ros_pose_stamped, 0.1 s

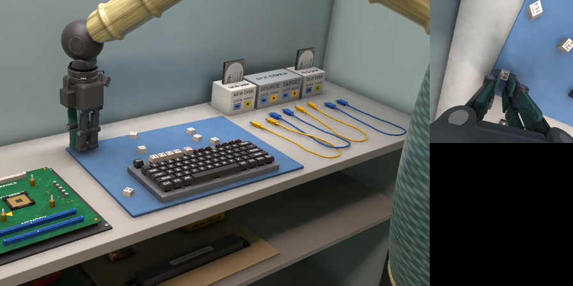R 858 186 30, 0 0 -100, -100 4 -1, 15. Base. Camera -138 889 616, 59 -68 -43, -73 -68 8
pose: {position: {x: 0.8580, y: 0.1860, z: 0.0297}, orientation: {x: -0.693, y: 0.721, z: -0.002, w: 0.001}}
gripper: {position: 0.0150}
base: {forward: 0.0000, left: 0.0000, turn_left: 0.000}

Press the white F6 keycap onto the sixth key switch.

pose: {position: {x: 0.8506, y: 0.1789, z: 0.0433}, orientation: {x: -0.736, y: 0.677, z: -0.002, w: 0.002}}
gripper: {position: 0.0083}
